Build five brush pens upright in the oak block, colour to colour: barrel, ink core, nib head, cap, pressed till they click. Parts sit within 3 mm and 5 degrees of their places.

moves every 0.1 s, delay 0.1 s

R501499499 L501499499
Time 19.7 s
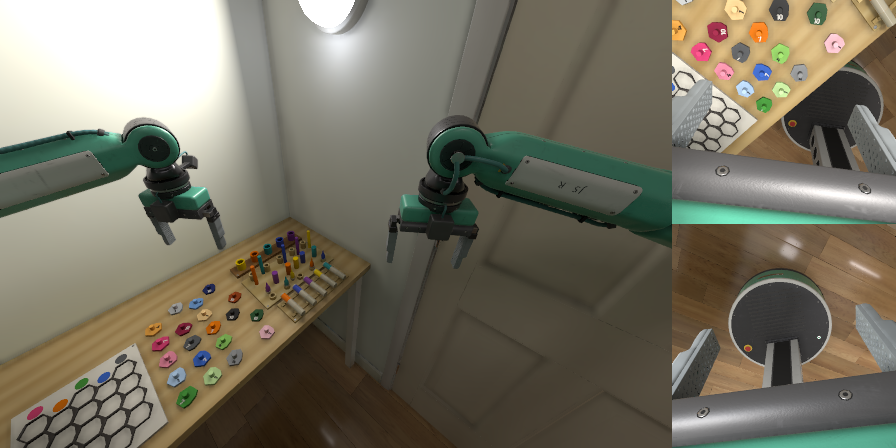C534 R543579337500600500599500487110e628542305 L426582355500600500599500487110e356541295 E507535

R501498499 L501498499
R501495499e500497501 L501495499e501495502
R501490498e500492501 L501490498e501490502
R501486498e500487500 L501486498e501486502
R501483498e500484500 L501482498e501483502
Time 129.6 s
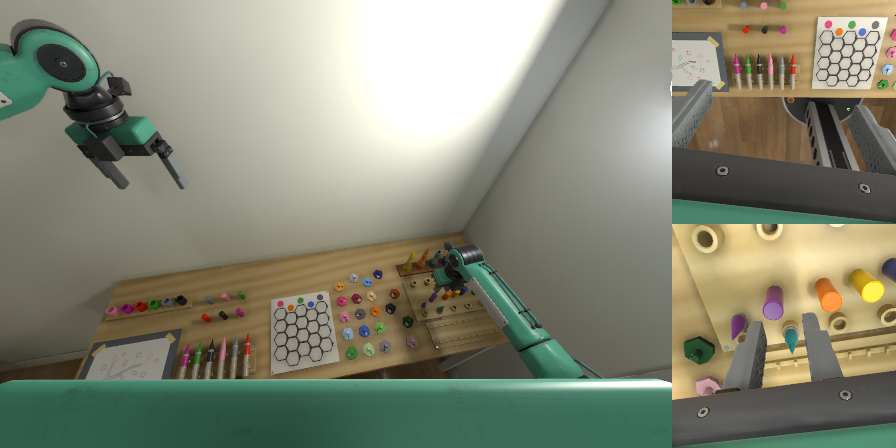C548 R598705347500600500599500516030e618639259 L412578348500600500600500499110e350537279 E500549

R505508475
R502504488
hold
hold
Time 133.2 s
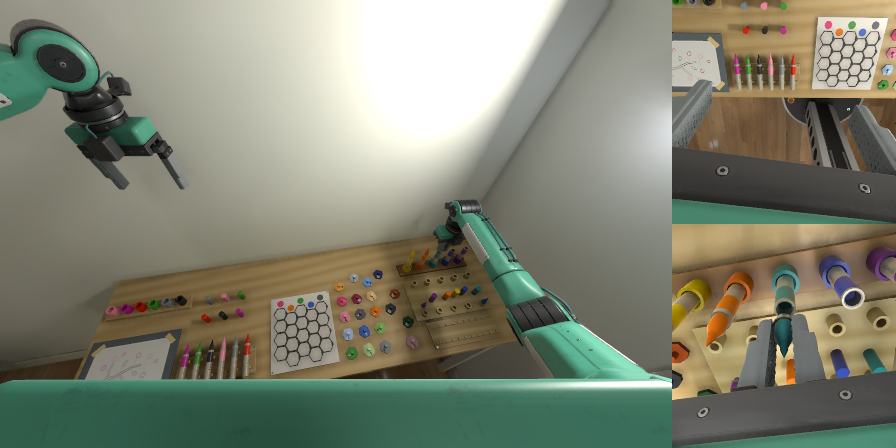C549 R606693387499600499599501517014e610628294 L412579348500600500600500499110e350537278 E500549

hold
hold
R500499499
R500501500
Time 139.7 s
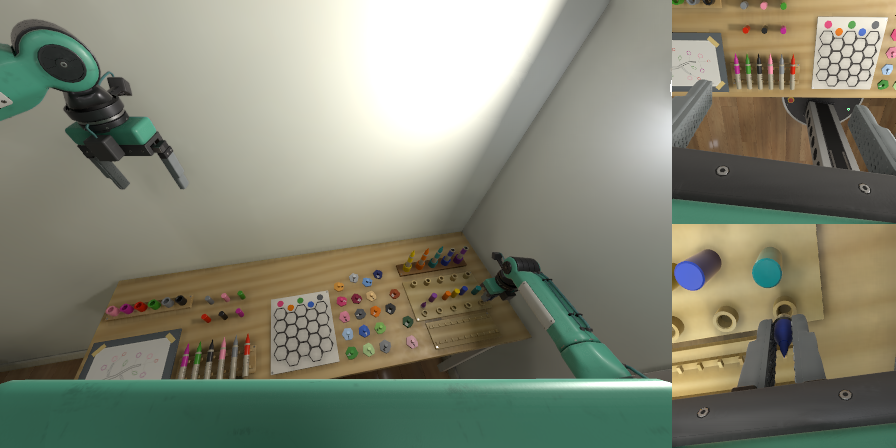C548 R643712346500600500599500516014e629631258 L412578348500600500600500499110e350537279 E500549

R491458517
R485468528
R481478537
R478488542
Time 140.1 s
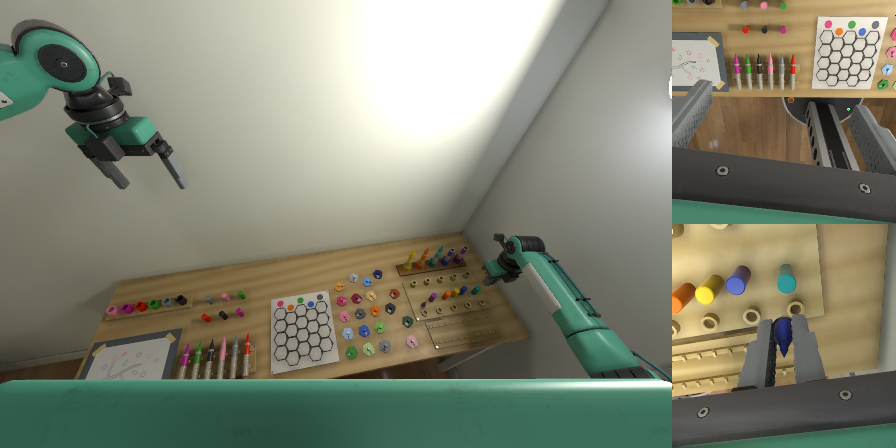C548 R638696356500600500599500516014e632628262 L412578348500600500600500499110e349537280 E500549

R478494543
R477497543
R478497542
R479497541
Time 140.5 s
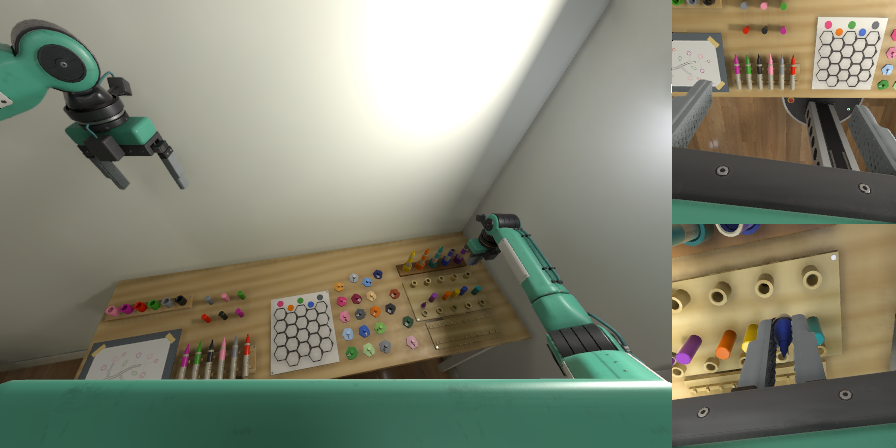C548 R629694375499600499599501516014e623628280 L412578348500600500600500499110e350537279 E500549

R480497538
R484498529
R490498517501500500500
R496498507
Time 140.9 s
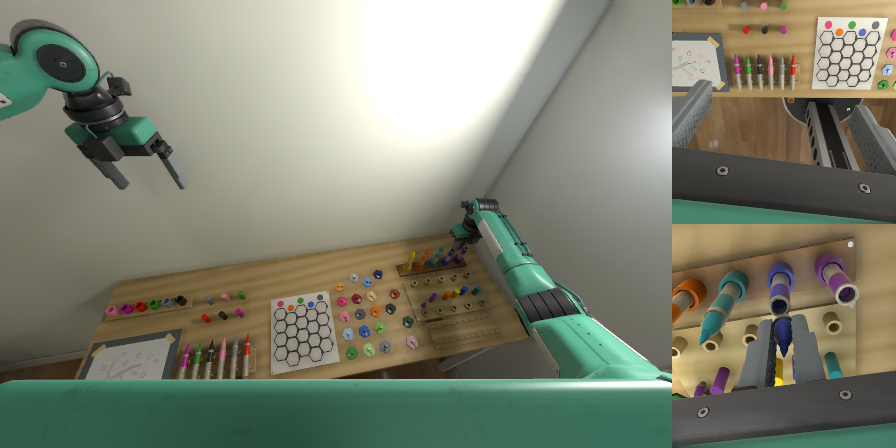C549 R621693389500600499599500516014e613624296 L412579348500600500600500499110e350537278 E500549

hold
hold
hold
R500503499
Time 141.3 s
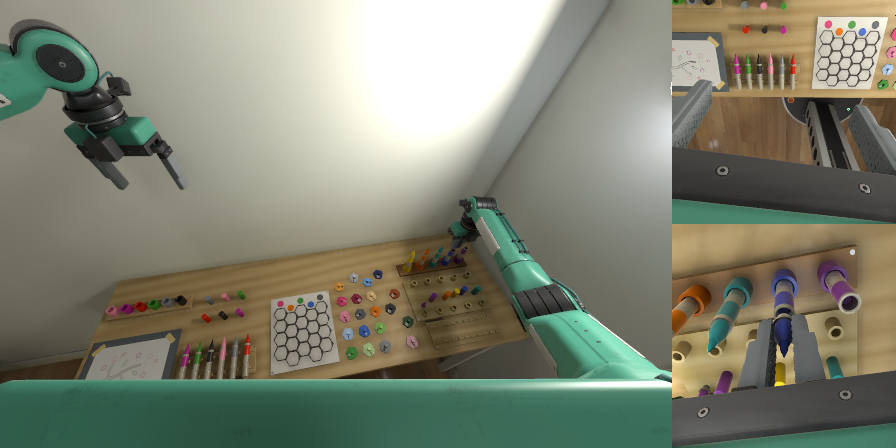C548 R621693391500600500599500517014e611623299 L412578348500600500600500499110e349537279 E500549

R500507499
R500510498
R500511497
R501514495499500500500
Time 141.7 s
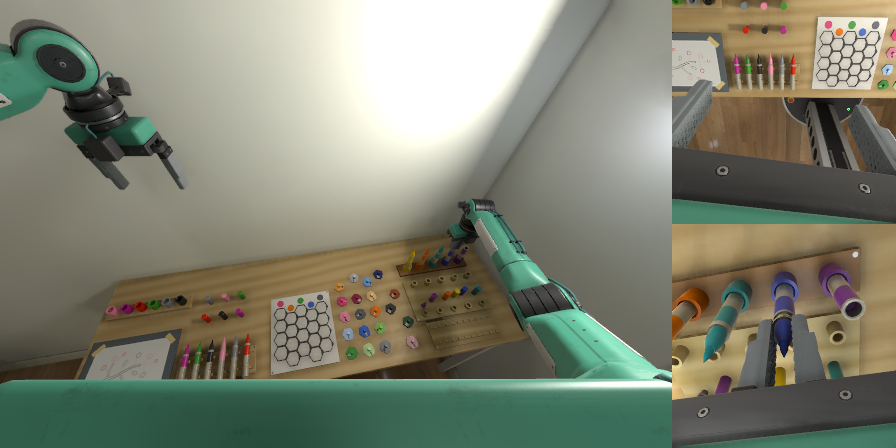C548 R621696391499600500599500517014e611623299 L412578348500600500600500499110e350537279 E500549

R501520494
R501524494498500500500
R502528493
R502528493
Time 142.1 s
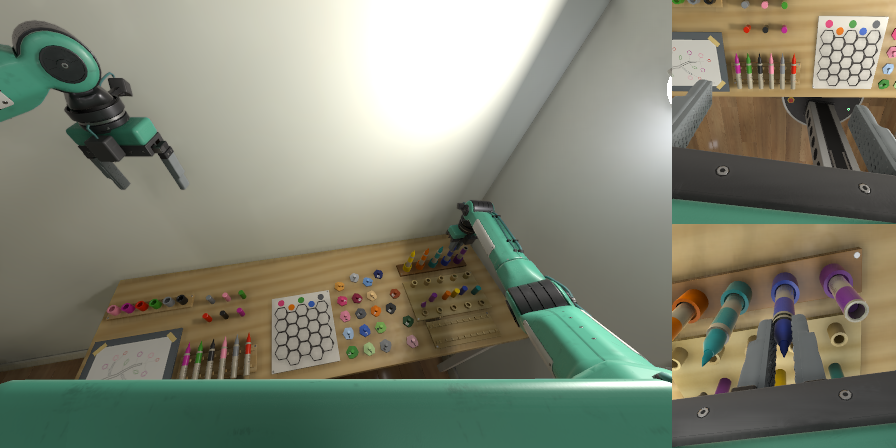C548 R622698393500600500599500517014e610623303 L412579348500600500600500499110e351537281 E500549

hold
hold
hold
R501511495499500500500
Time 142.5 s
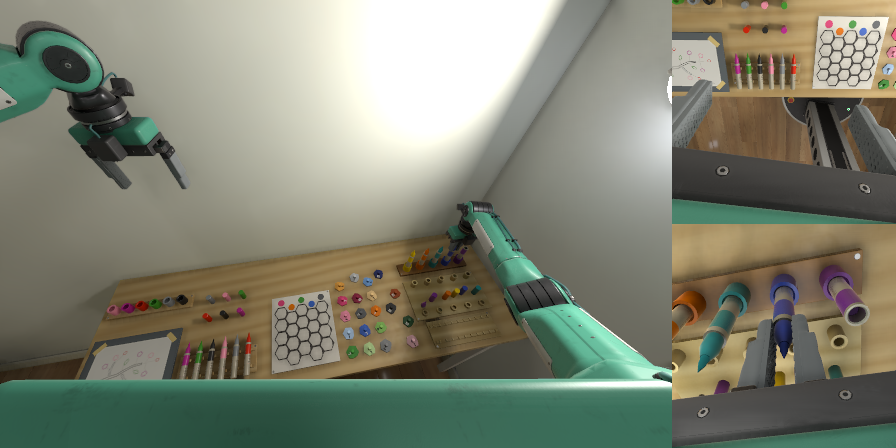C548 R622699393500600500599500517014e610622304 L412579349500600500600500499110e351537281 E500549

R500501498
R500499499
R500499498500500500516
hold
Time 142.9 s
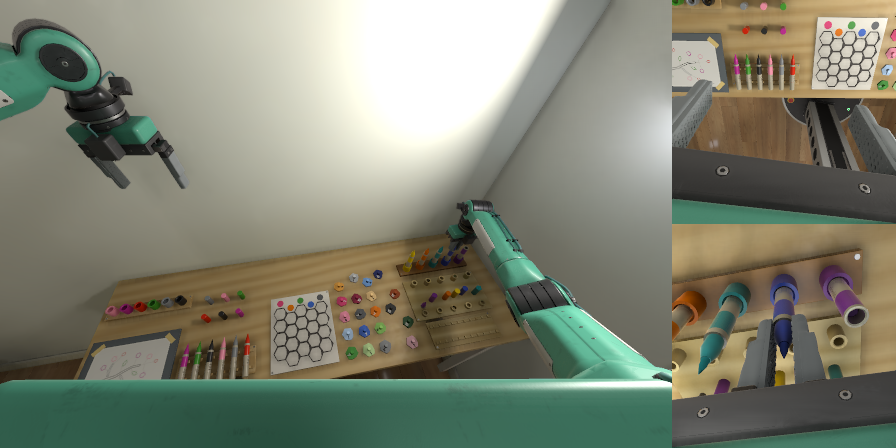C549 R620698391499600499599501517015e609623301 L412578348500600499600500499110e350537279 E500549

hold
hold
R501498499
R501492499
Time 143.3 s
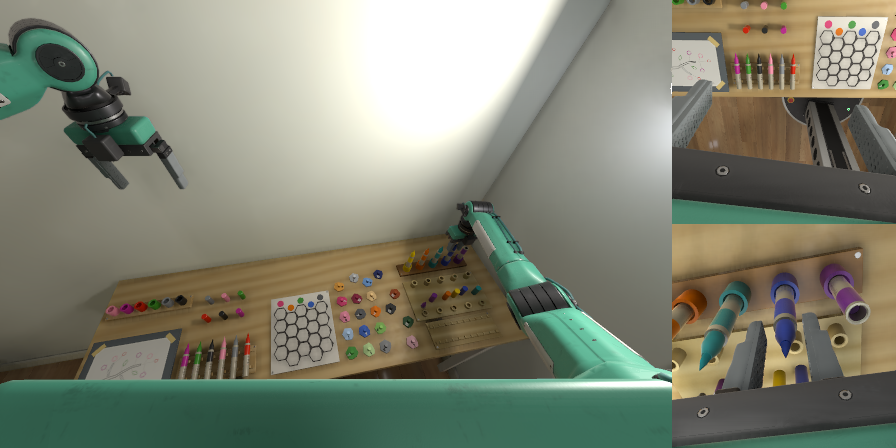C548 R621698391500600500599500517030e610623300 L412578348500600500600500499110e350537279 E500549

R501483499
R500470498
R498461496
R492470488
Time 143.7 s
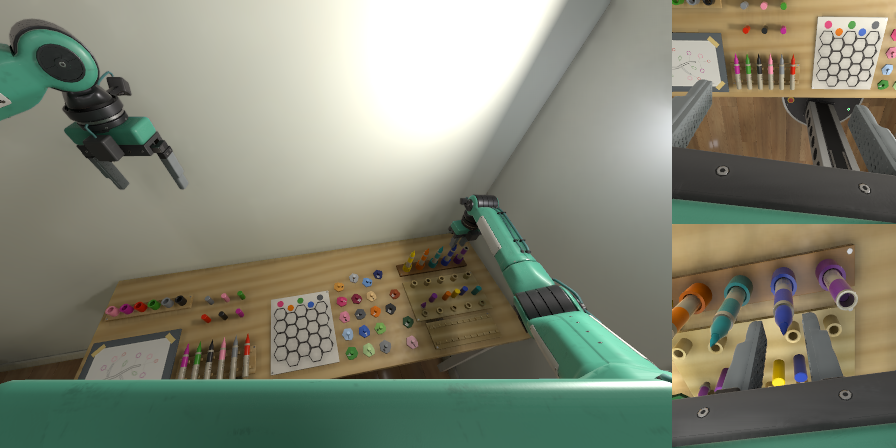C549 R620689390500600500599500517030e612623298 L412578347500600500600500499110e350537278 E500549

R486488479
R479506470
R475517464e505518469
R473522461
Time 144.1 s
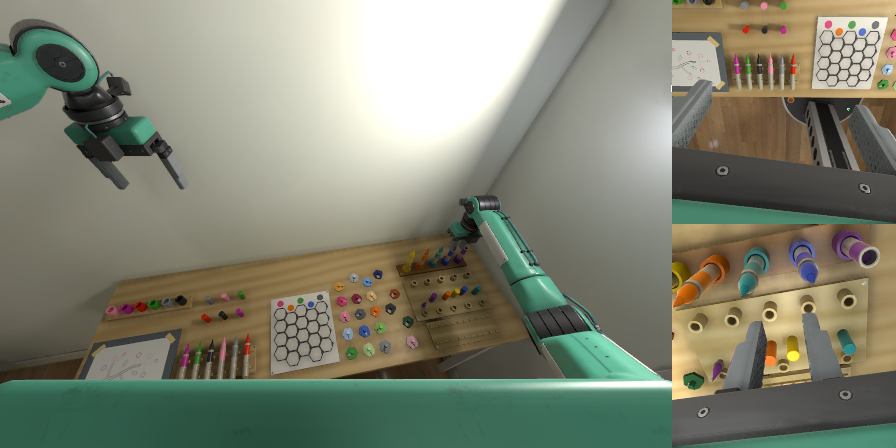C548 R613686381500600500599500517030e616627289 L412578348500600500600500499110e350537279 E500549

R473523461
R473523462
R472523462
R472522462
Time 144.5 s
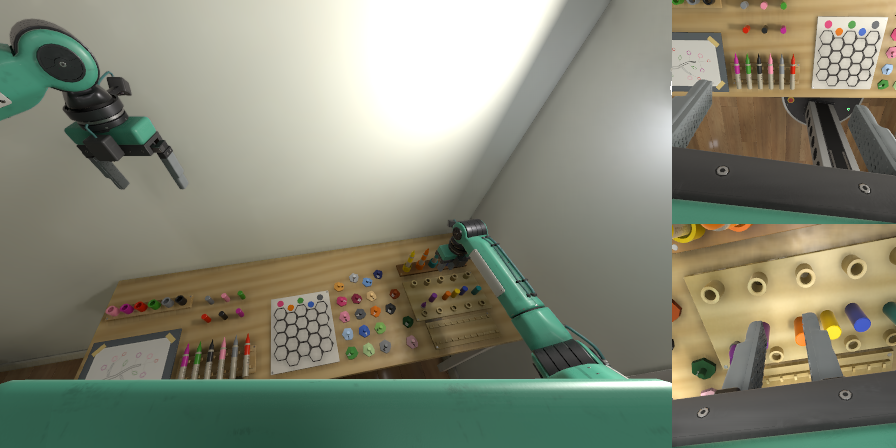C548 R602696365500600500599500517030e617635274 L412578348500600500600500499110e350537279 E500549

R473522462500500501500
R474522463
R475520465
R482515473
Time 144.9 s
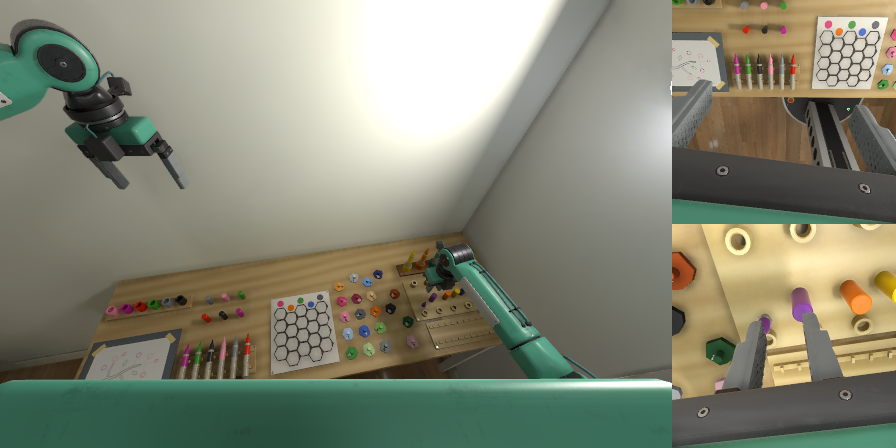C548 R590705349499600500599501517030e616641261 L412578348500600500600500499110e350537279 E500549

R489509482
R495504491
hold
hold
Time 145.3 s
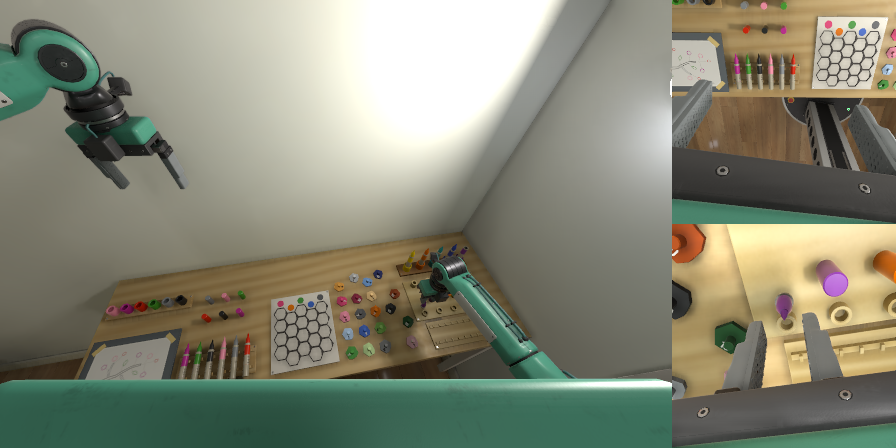C548 R585709342499600500599501517030e615643254 L412578348500600500600500499110e350537279 E500549

hold
R500507499
R500516499
R500524500
R501527500
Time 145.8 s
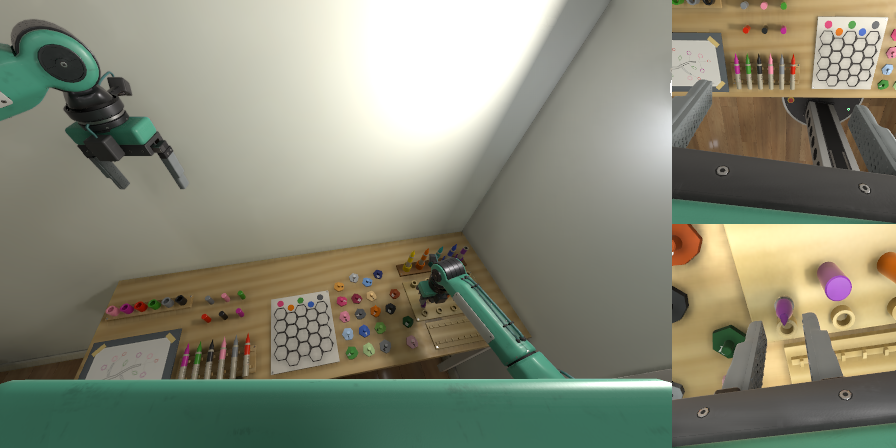C548 R585713342499600500599501517030e614643254 L412578348500600500600500499110e350537279 E500549

R501520499
R500510499
R500504499
hold
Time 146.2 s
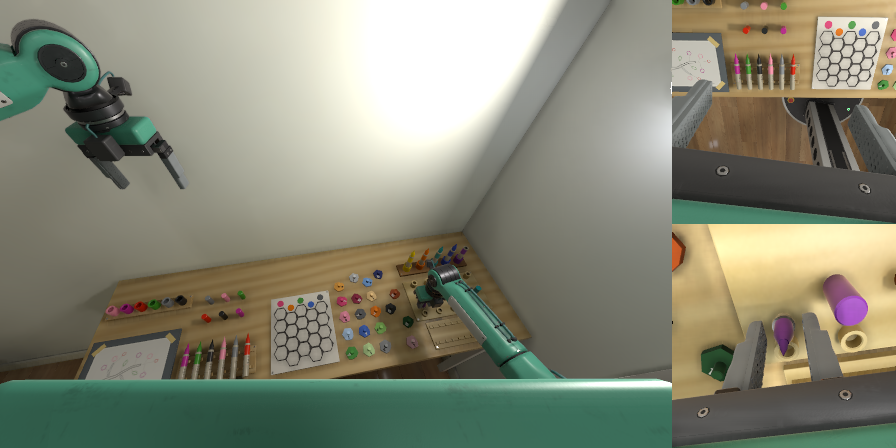C548 R585721342499600500599501517030e611645255 L412578348500600500600500499110e350537279 E500549

hold
R501499499500500500479
hold
hold
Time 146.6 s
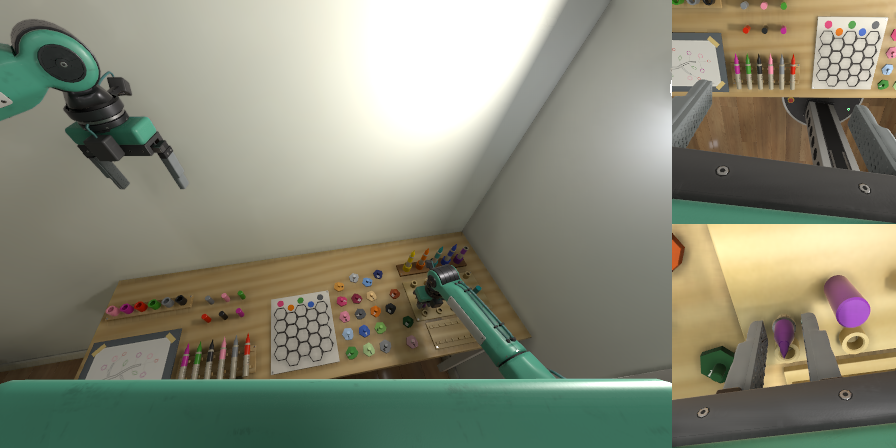C548 R585722343499600500599501517017e611645255 L412578348500600500600500499110e350537279 E500549

hold
R500498499
R500491499
R502482500
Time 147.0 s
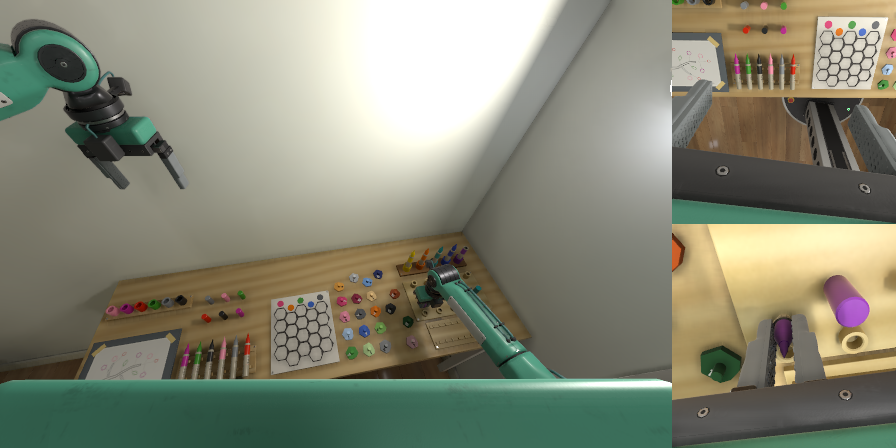C548 R585721342499600500599501517014e611645255 L412578348500600500600500499110e350537279 E500549

R508470506
R515462514
R524466524500500500500
R531475531
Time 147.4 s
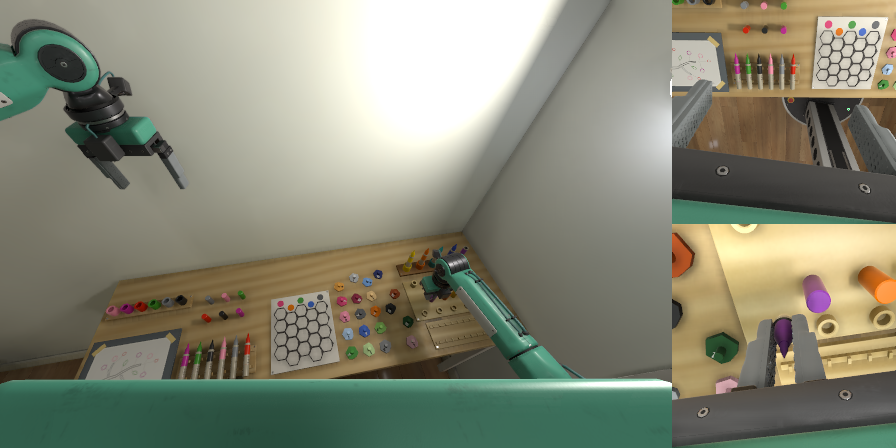C548 R590708347499600500599500517014e615642257 L412578348500600500600500499110e350537279 E500549

R535481535
R536484536
R536485536
R537485536
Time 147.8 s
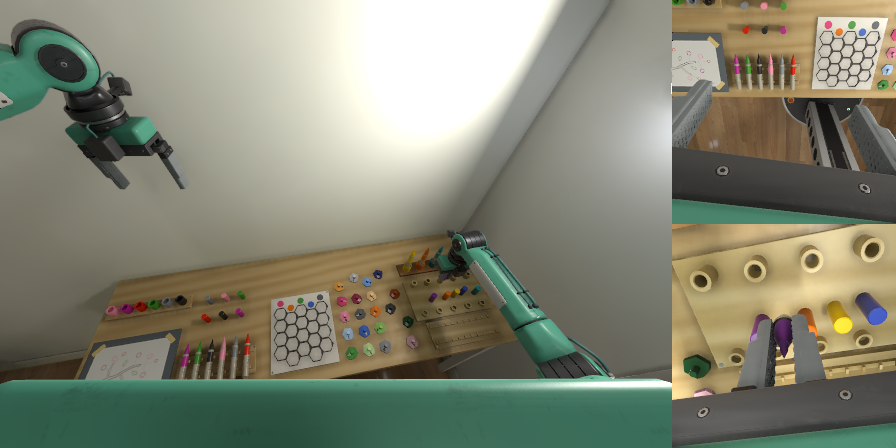C548 R605700362499600499599501517014e618637269 L412579348500600500600500499110e350537279 E500549

R537485535
R536485535
R536485536
R535486536
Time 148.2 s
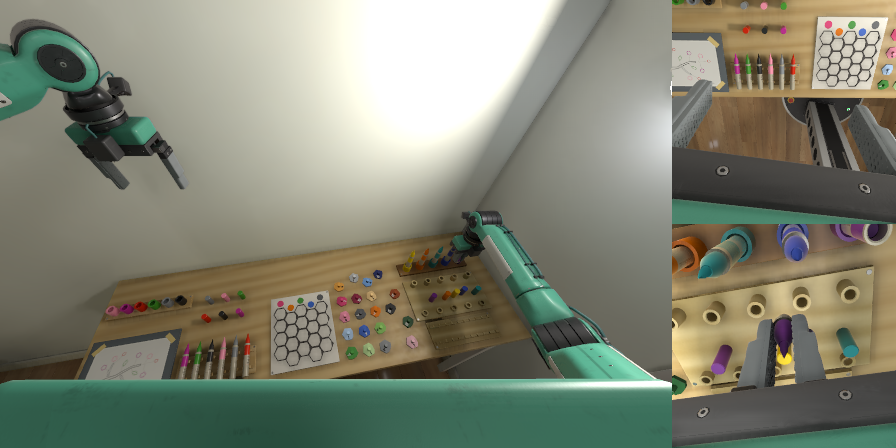C548 R620694378499600500599501517014e618629283 L412578348500600500600500499110e350537279 E500549

R533488533
R529492529
R518502517
R508509507
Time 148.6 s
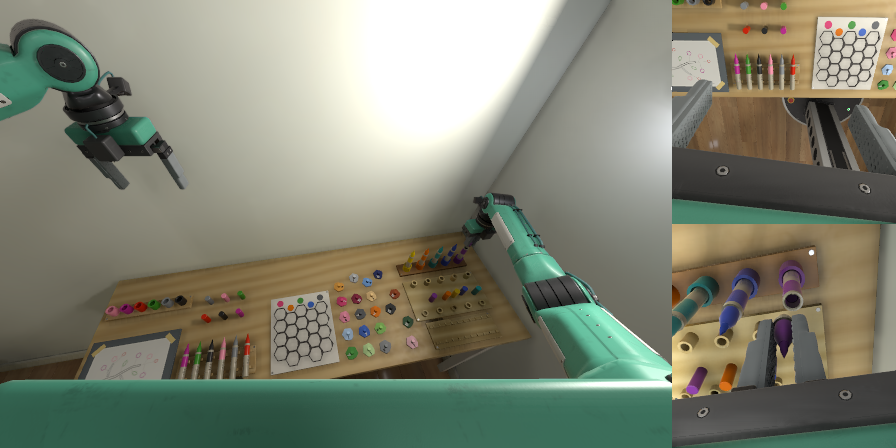C548 R634690392499600500599501517014e615618301 L412578348500600500600500499110e350537279 E500549

R501509500
hold
hold
hold
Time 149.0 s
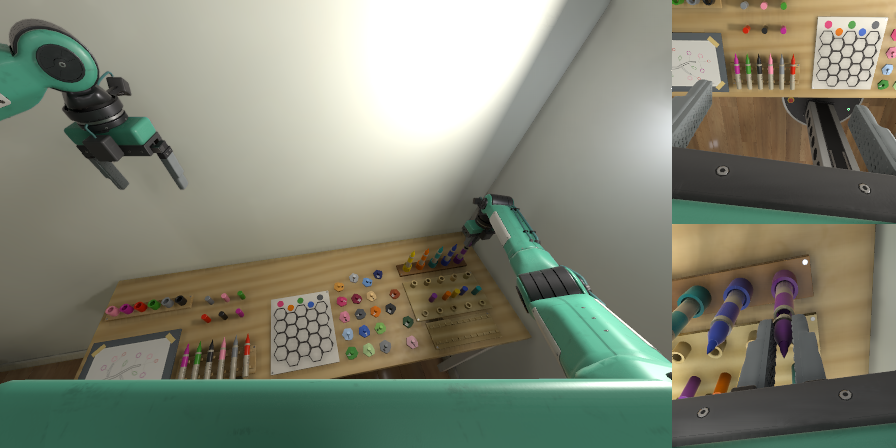C548 R635693393500600500599500517014e613616305 L412578347500600500600500499110e350537279 E500549

R501502498
R500506499
R500509498
R500511497
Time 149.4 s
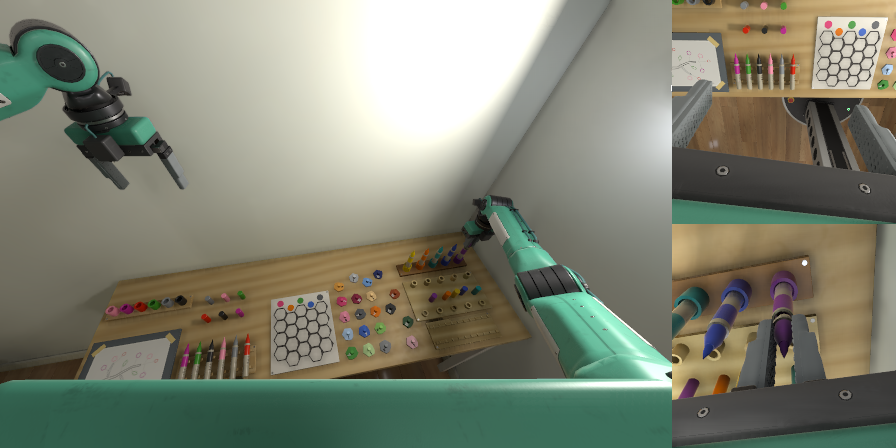C548 R635696393499600500599501517014e612615306 L412578348500600500600500499110e350537279 E500549

R500514495499500500500
R499520494
R500524493498500500500
R501527492
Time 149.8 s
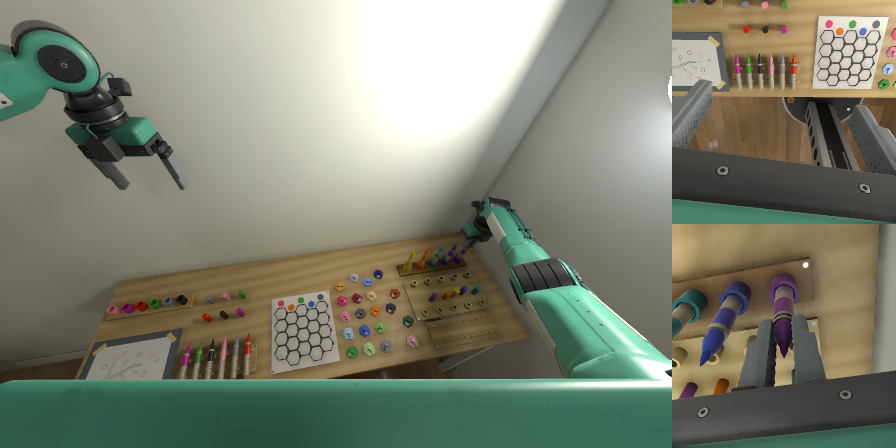C548 R636697395500600500599500517014e611614310 L412579348500600500600500499110e351537280 E500549

R500528492
R500526492
hold
hold
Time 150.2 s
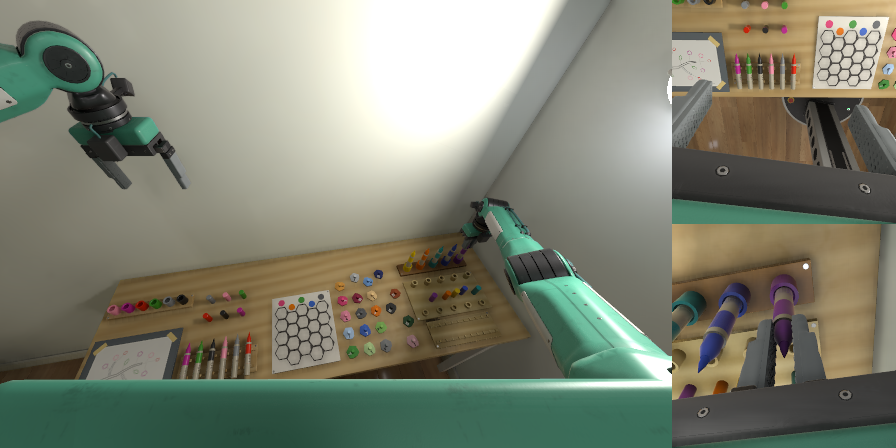C548 R637699396500600500599500517014e609611315 L413579349500600500600500499110e352537282 E500549

R501511494
R500501497500500500500
R500499498
R500499497501500500516
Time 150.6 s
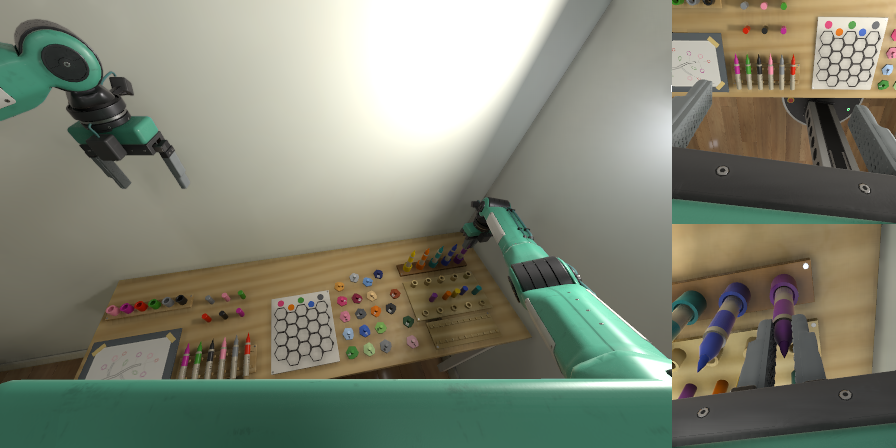C548 R635698394499600499599501517014e609613310 L412579348500600499600500499110e350537280 E500549

hold
hold
hold
R500497499
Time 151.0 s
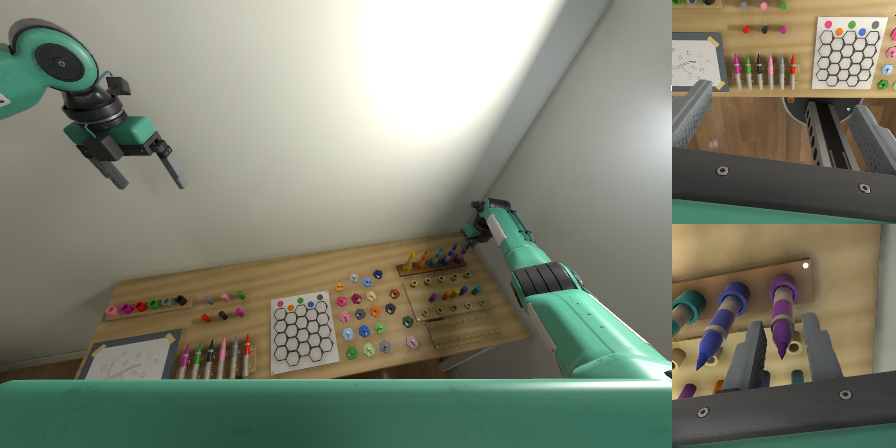C548 R635698393499600500599501517030e610615308 L412578348500600500600500499110e350537279 E500549

R500491499500501500500
R500483498500503500500
R500471497500507500500
R499464495500510500500
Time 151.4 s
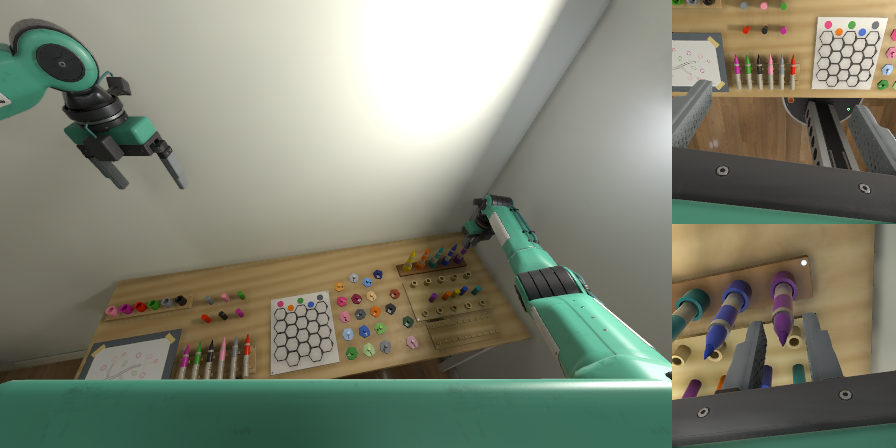C549 R635693393500600500599500514030e612616305 L412578347500600499600500499110e350537278 E500549

R496473488500513500500
R491489480500515500500
R488508471500516500500
R486522465500517501500
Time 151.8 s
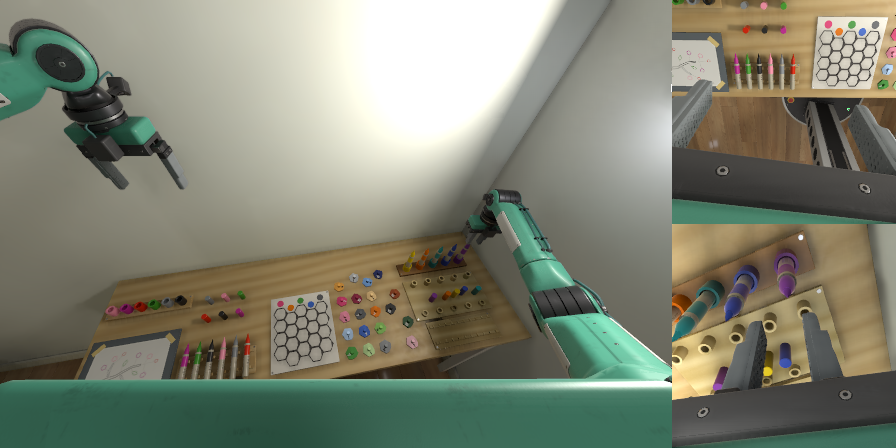C548 R633684387500600500600500493030e618620297 L412578348500600500600500499110e350537279 E500549

R485529462500518501500
R485529462500518500500
R485529462500518500500
R485528462500517501500e497518467
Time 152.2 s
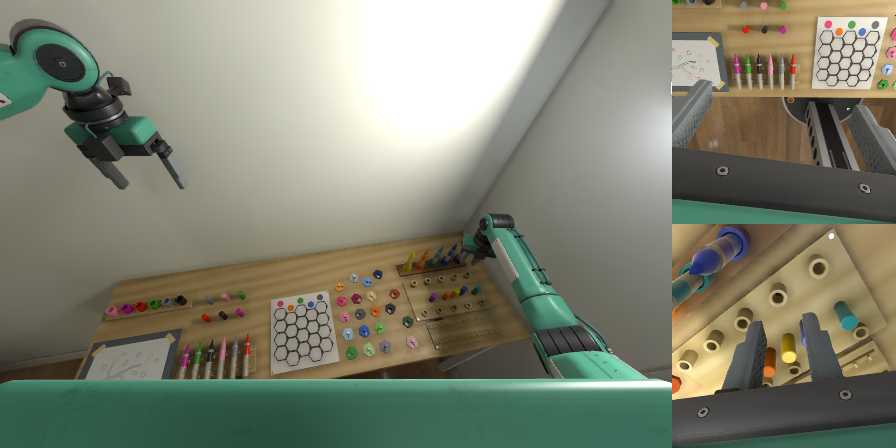C548 R626697372500600500594500467030e618631281 L412578348500600500600500499110e349537279 E500549

R485528463500517501500
R486526466500516500500
R489520474500512500500
R493512483500507500500
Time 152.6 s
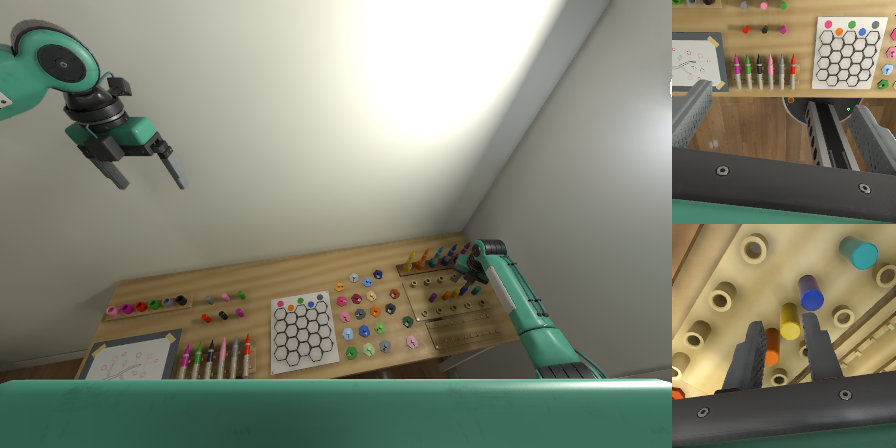C548 R620709357500600500583500445030e616639266 L412578348500600500600500499110e350537279 E500549

R497505491500504500500
R499501497
hold
hold
R500505499
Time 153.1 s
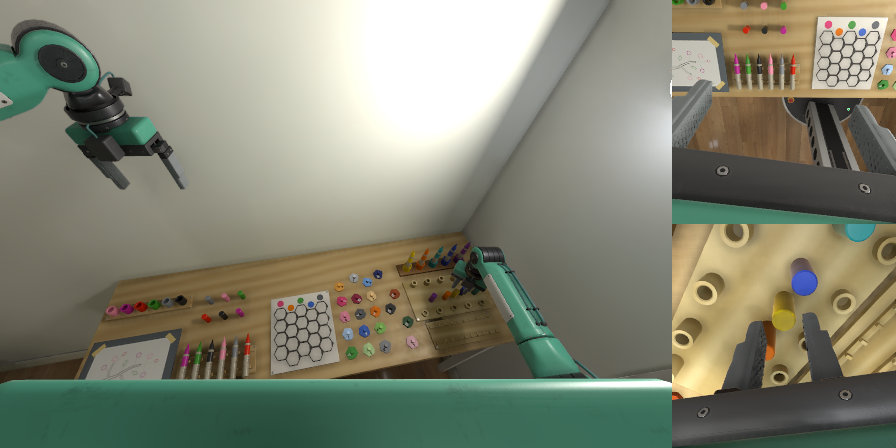C548 R619711354500600500580500441030e615641261 L412579348500600500600500499110e350537279 E500549

R500511499
R500515499500499500500
R500516499
R500512500
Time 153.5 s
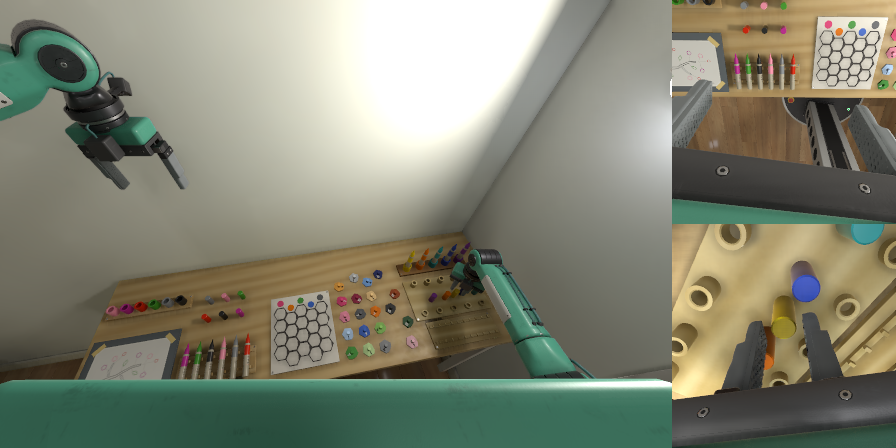C548 R619715354500600500581500441030e614641262 L412578348500600500600500499110e350537279 E500549

R500506500500500500500
hold
hold
R501499498500500500479
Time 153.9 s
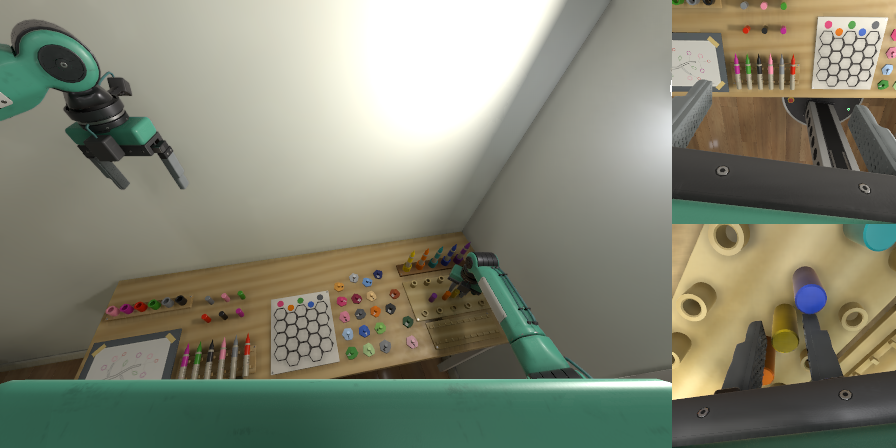C548 R618719354500600500581500441030e613642263 L412579348500600500600500499110e350537279 E500549

hold
R500499499
hold
R500498500
R500491499500499500500
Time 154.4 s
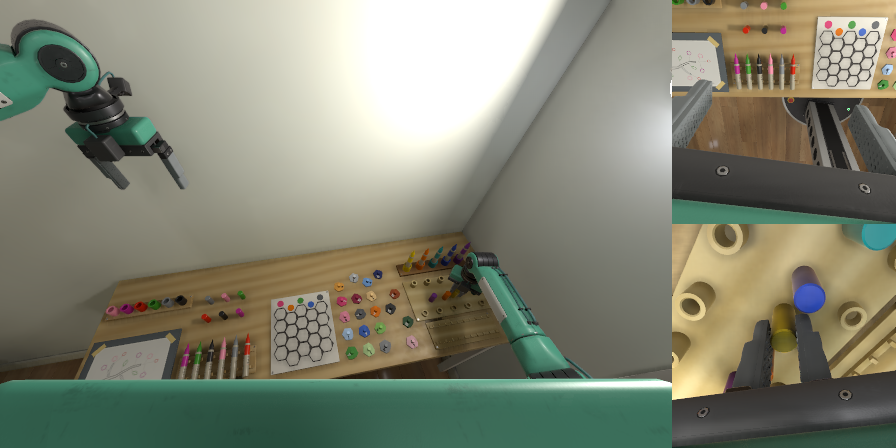C548 R618719354500600500581500441019e613642263 L412579348500600500600500499110e350537279 E500549

R500482499500497500500
R497469501500493500500
R491459506500488500500
R480460514500485501500
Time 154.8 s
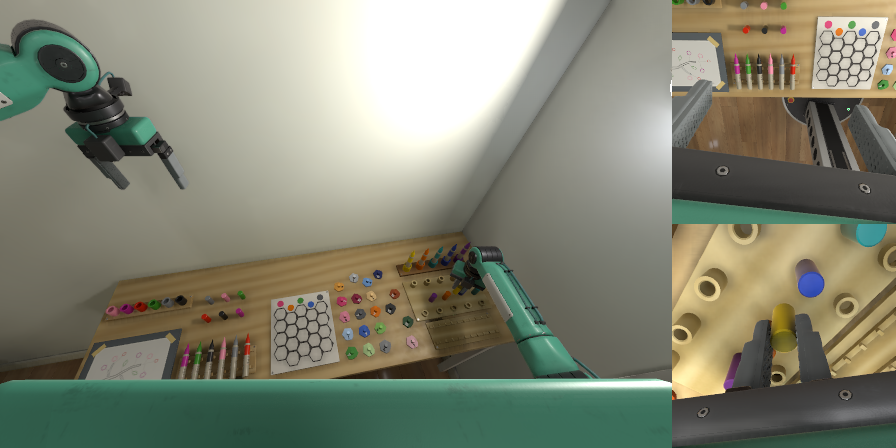C548 R617709355500600500585500448019e615641262 L412579348500600500600500499110e350537279 E500549

R470467522500484501500
R464472525500483500500
R462472526500482500500
R463472526500483500500
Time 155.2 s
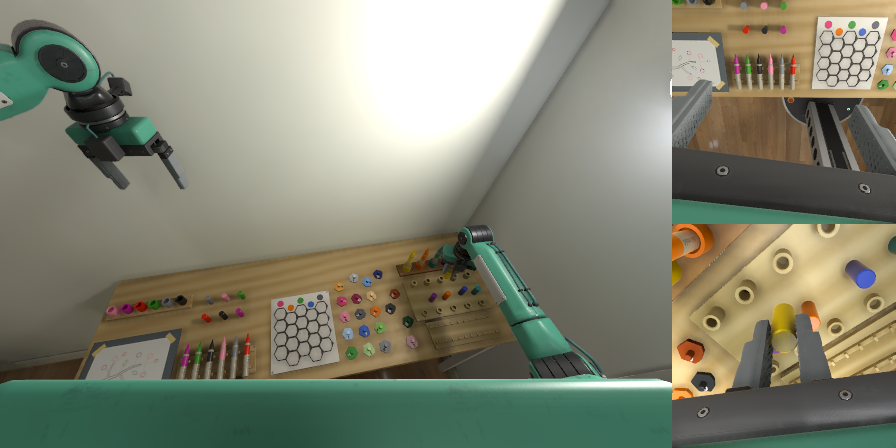C548 R604695364500600500596500471019e615638270 L412579348500600500600500499110e350537279 E500549

R463473526500483500500
R464473525500483500500
R464474525500483501500
R467478523500484501500
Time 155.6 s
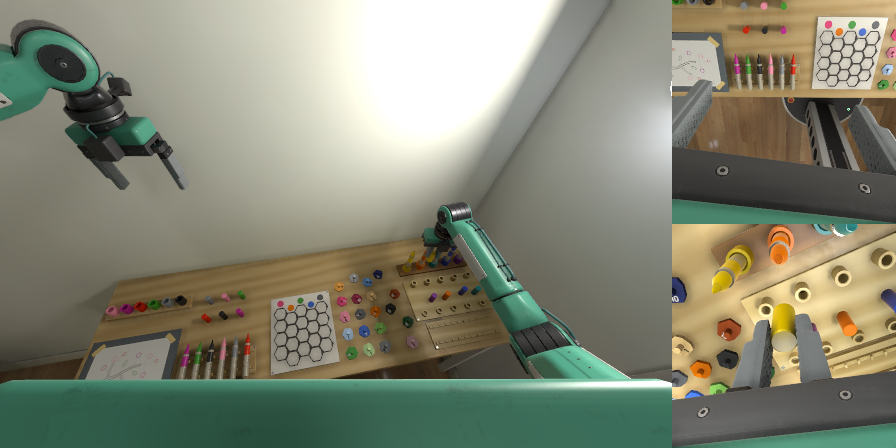C548 R588683376500600500600500496019e610635283 L412579348500600500600500499110e350537279 E500549

R472484520500486500500
R483496512500489500500
R492507505501493500500
R499508500501497500500
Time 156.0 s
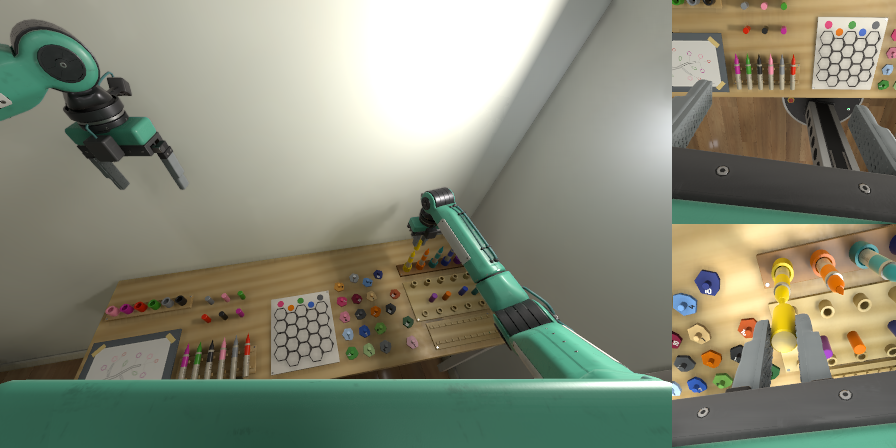C549 R578679383500600499599500516019e604632293 L412579348500600500600500499110e350537279 E500549

hold
hold
hold
R500505499
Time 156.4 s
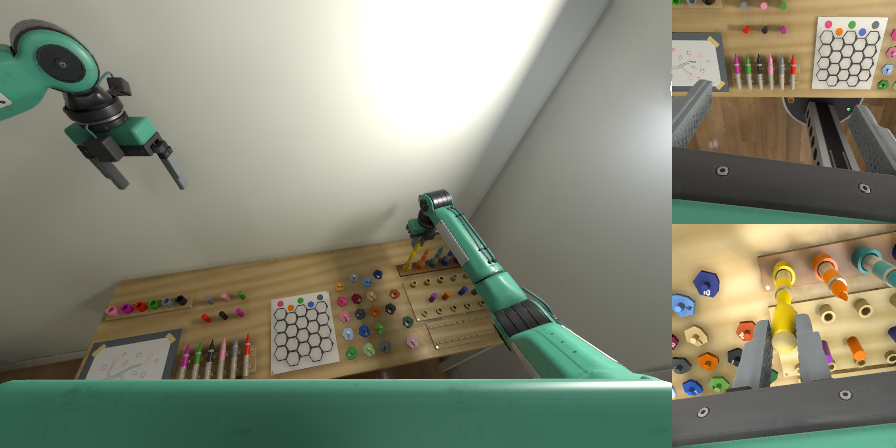C548 R578681383500600500599500517019e604632294 L412578348500600500600500499110e350537279 E500549

R500512499
R500517498
R501518499
R501516499
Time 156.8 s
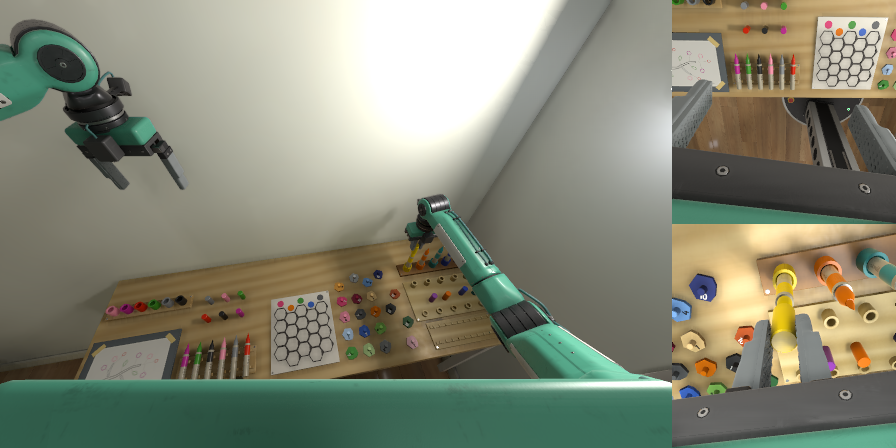C548 R578686383500600500599500517019e603633293 L412579348500600500600500499110e350537279 E500549

R501512499
R501512498
R501512497499500500500
R502513496
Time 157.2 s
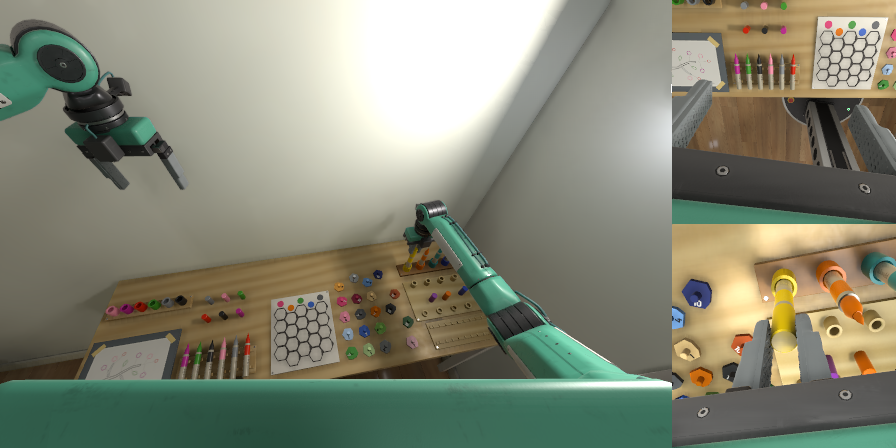C548 R578692384500600500599500517019e601634293 L412579348500600500600500499110e350537279 E500549

R502517495
R502517495
hold
R502518496
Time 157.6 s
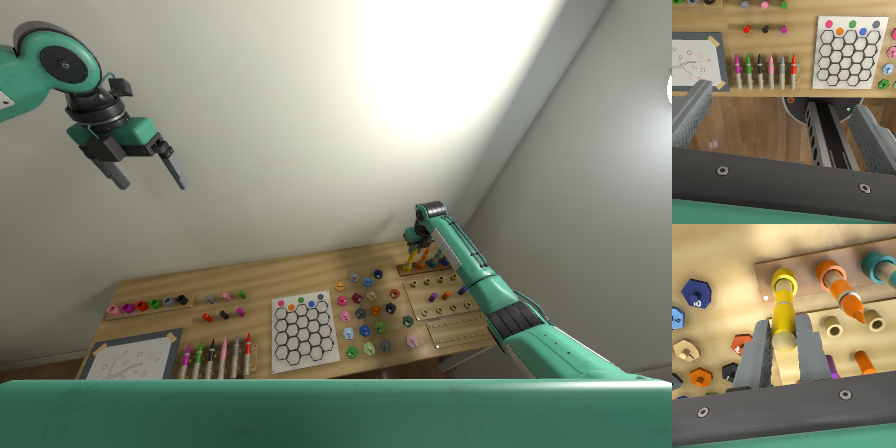C548 R578692385500600500599500517019e602634295 L412579348500600500600500499110e351537281 E500549

hold
R502516496
R501508497
R501501498500500500500
R501499499
